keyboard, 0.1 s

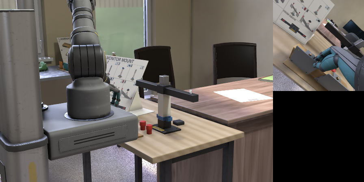R -115 406 1547, -7 99 12, 83 -1 56, 0, tips 13 35 104, 21 44 106, 6 44 104. Base. Camera 514, 0 22 98, 100 2 0

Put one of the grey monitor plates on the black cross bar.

> r4 w1
